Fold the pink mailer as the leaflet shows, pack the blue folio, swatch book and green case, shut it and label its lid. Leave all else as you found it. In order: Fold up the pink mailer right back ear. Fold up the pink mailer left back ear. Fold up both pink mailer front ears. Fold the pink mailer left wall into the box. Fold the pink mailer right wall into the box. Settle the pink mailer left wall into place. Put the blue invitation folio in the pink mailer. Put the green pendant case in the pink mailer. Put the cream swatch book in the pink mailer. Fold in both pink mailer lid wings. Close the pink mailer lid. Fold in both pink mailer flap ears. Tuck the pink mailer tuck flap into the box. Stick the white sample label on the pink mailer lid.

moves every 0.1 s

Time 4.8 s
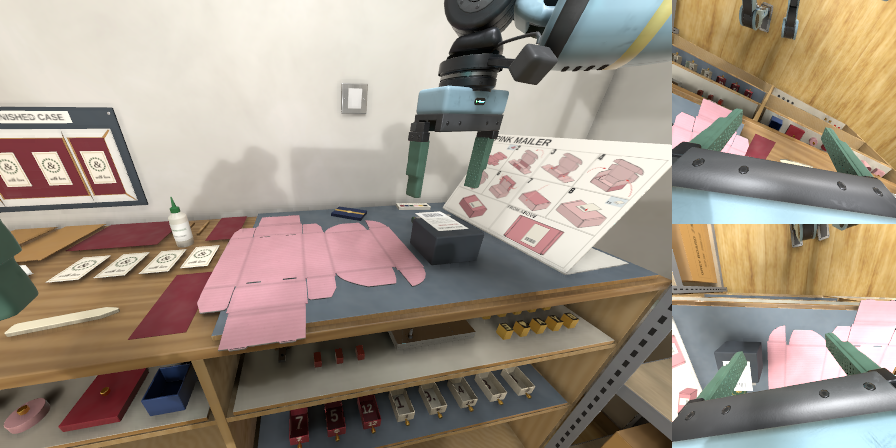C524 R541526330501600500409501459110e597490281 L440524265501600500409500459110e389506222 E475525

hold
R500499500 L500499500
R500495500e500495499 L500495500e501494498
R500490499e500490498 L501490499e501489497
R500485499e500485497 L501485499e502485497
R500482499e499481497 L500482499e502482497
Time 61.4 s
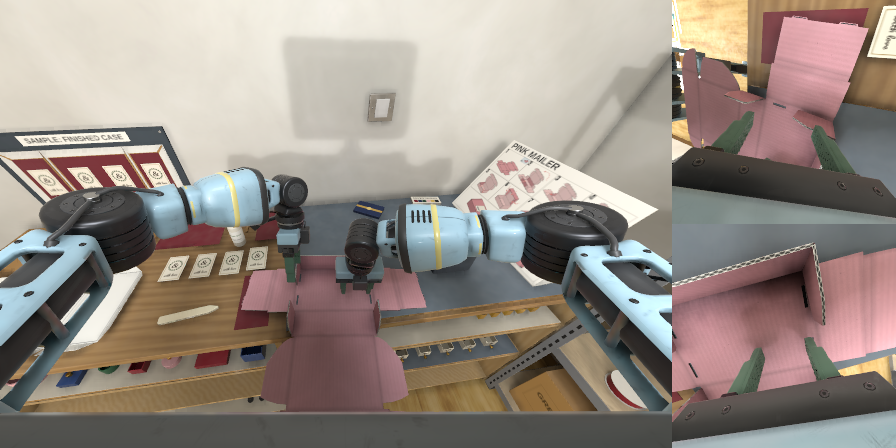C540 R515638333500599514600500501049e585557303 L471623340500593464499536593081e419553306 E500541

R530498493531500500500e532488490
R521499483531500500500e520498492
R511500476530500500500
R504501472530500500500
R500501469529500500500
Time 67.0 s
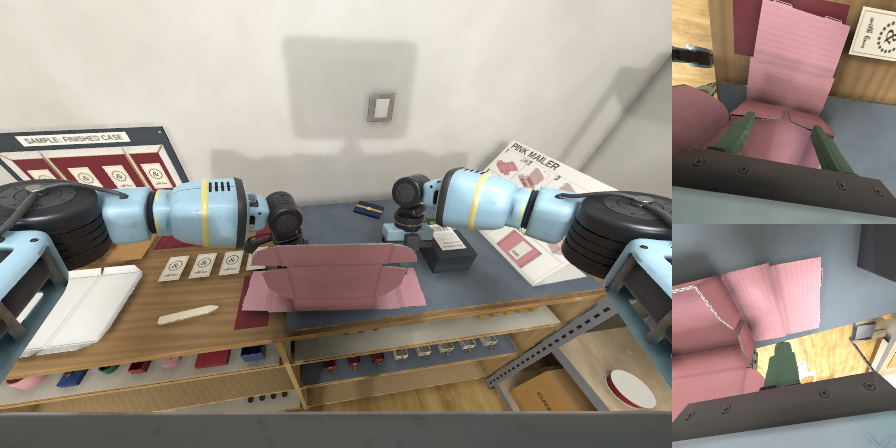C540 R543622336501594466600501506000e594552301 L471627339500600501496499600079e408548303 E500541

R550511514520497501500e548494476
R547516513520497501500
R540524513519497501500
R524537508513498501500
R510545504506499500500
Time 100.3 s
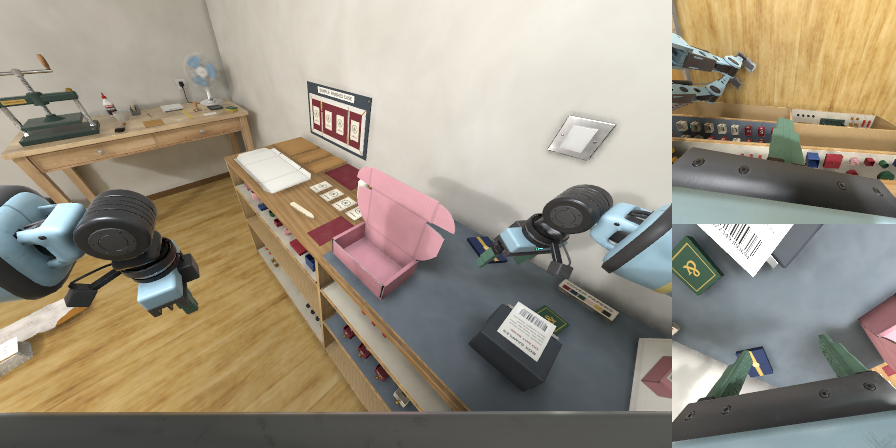C541 R605615340497597526401499490093e638559256 L429603302500600500450500587000e363544264 E500541

R539513532510501500500
R539513531510500501500e499502502
R538514530509501501500
R533520527507501500500
R525526520504500500500
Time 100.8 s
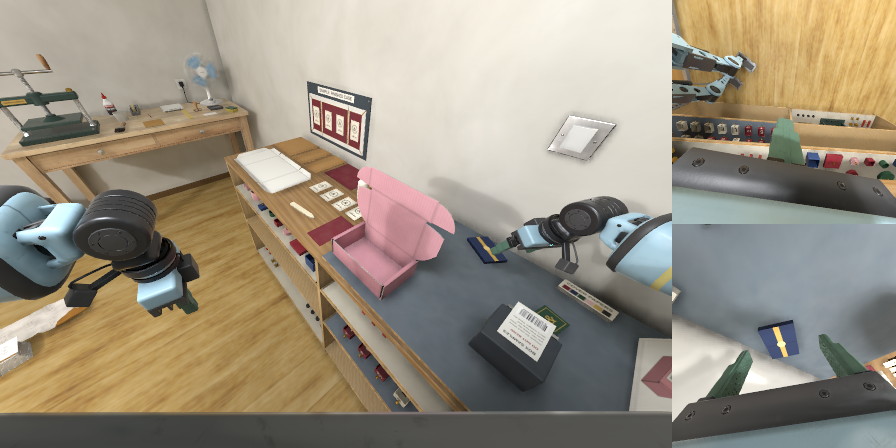C541 R625623356497591540400500491093e637562258 L429603302500600500450500587000e363544264 E500541

R513518511502500500500
R504506504
hold
hold
hold
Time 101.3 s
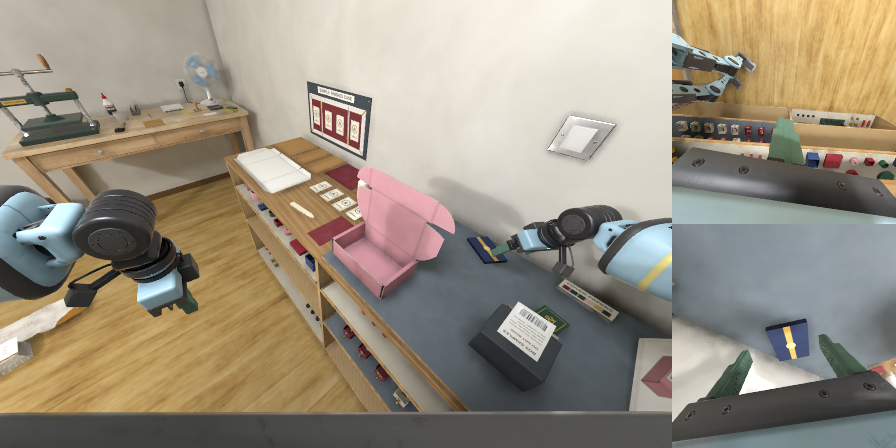C541 R629628359497591542400500491093e635564260 L429603302500600500450500587000e363544264 E500541

hold
hold
hold
R497506511
R495512522
R494516527
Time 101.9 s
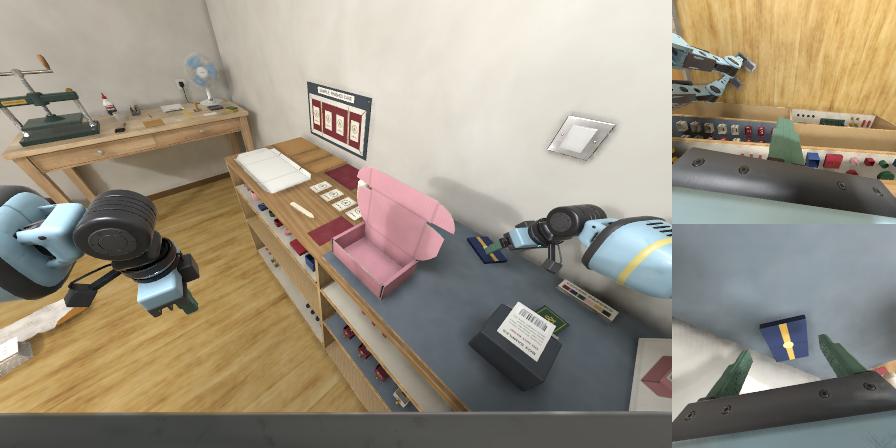C541 R628631365496591542400500491093e632566265 L429603302500600500450500587000e363544264 E500541

R495516525
R496520521
R497522516
R498521511
R500514507
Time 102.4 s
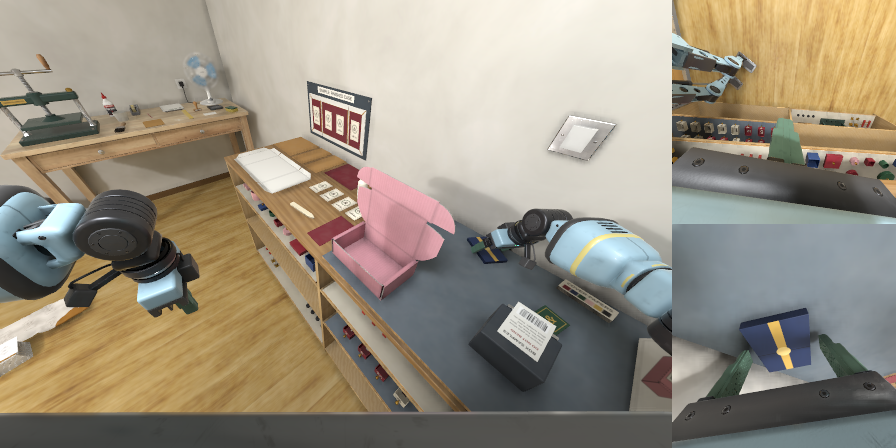C541 R626641374496591542400500491093e622573276 L429603302500600500450500587000e363544264 E500541

R500507503
R500502501
hold
R500500500500500500496
hold
R500500500500500500496
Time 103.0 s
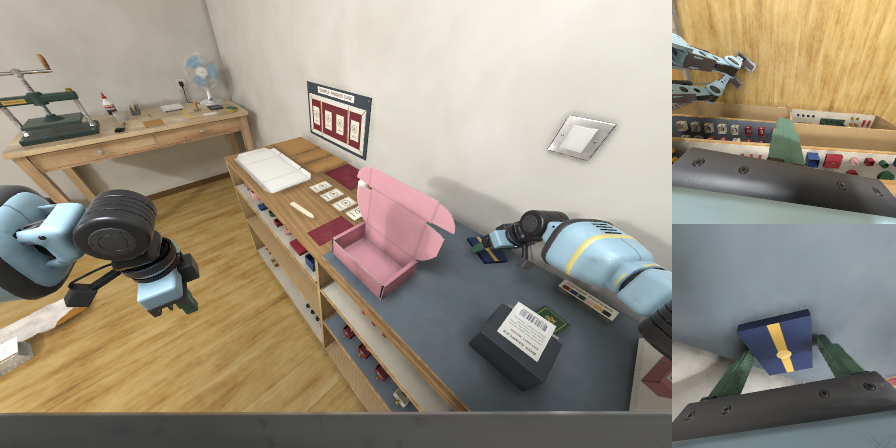C541 R626643375497591542400500491089e621574277 L429603302500600500450500587000e363544264 E500541

hold
R500500500500500500496
hold
R500500500500500500496
hold
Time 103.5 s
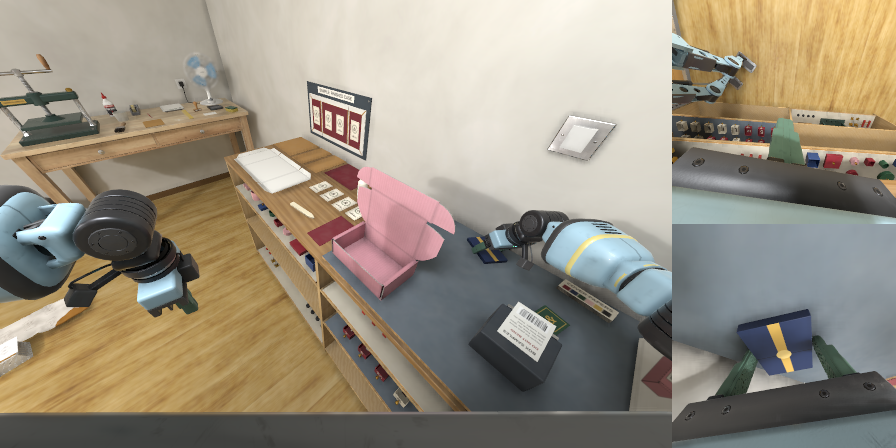C541 R626643375497591542400501491077e621574277 L429603302500600500450500587000e363544264 E500541

R500500500500500501496
hold
R500500500500500500496
hold
R500499500
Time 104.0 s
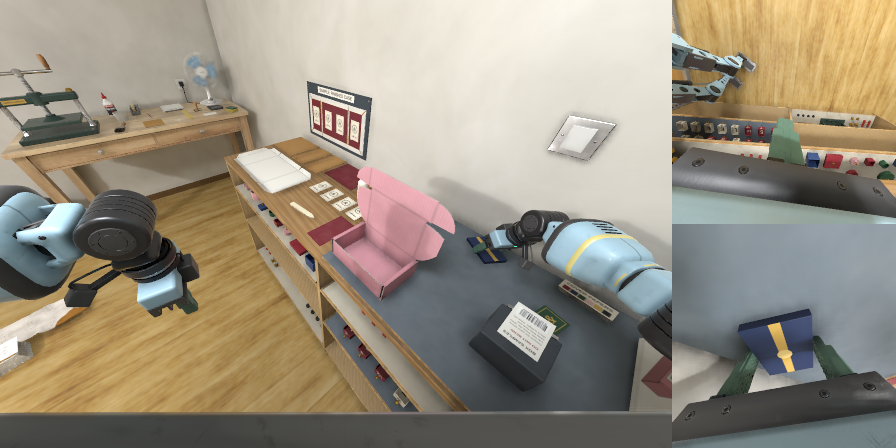C541 R626642375496591542400500491074e621574277 L429603302500600500450500587000e363544264 E500541

R500494500
R500487500
R500475500
R500467500
R500476500e506487498
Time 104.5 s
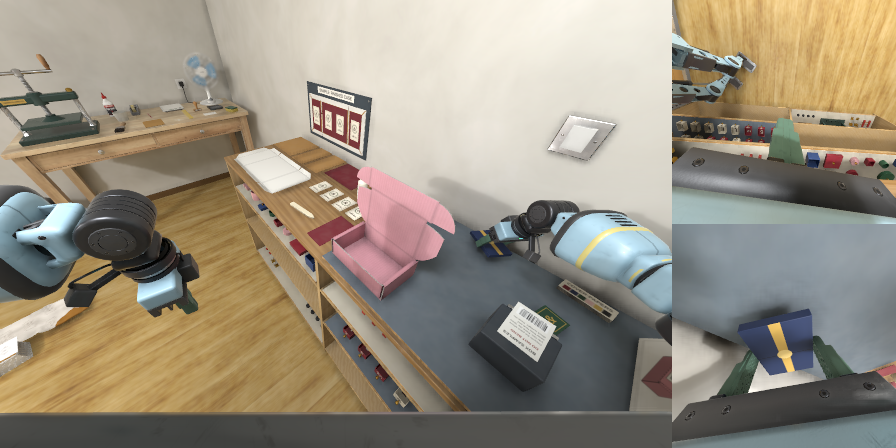C541 R626633375496591542400500491074e623570275 L429603302500600500450500587000e363544264 E500541

hold
R500500500
hold
R500496500
R499477499
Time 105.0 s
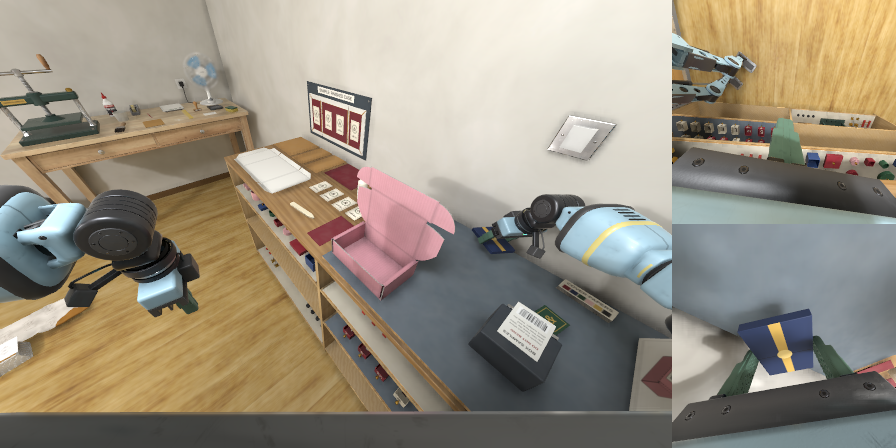C541 R626630375496591542400500491074e624568275 L429603302500600500450500587000e363544264 E500541

R497458496
R489458484500503500500
R478470471500506500500
R472484462500510500500
R469494458499514501500
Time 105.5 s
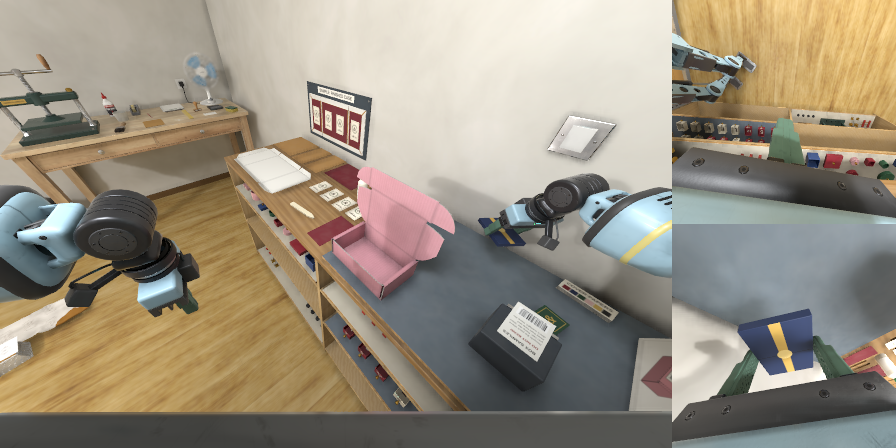C541 R618613364501590543400501500074e633561265 L429603302500600500450500587000e363544264 E500541

R468499457499516501500
R468500457499516500500e510494481
R468499456500516500500e508493485
R467499456500516500500
R467500456499516500500
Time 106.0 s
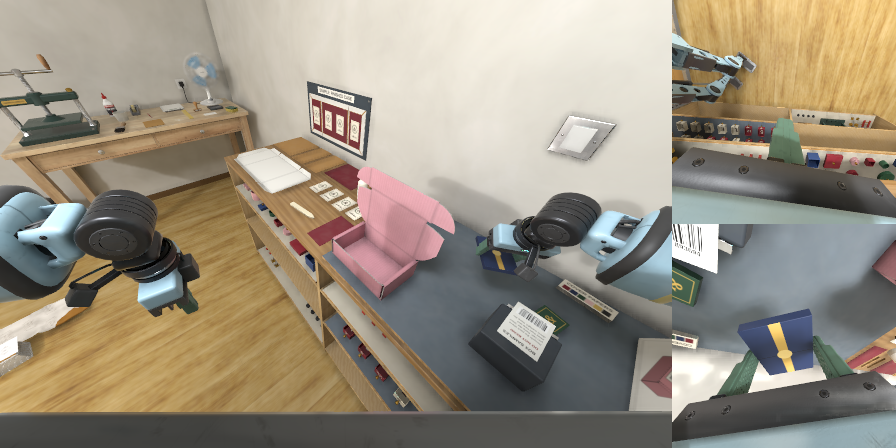C541 R603612343512590541404500526074e639559255 L429603302500600500450500587000e363544264 E500541

R467499456499516501500
R467499456499516501500
R466499457499516500500
R462499463500516500500
R456500472500517500500
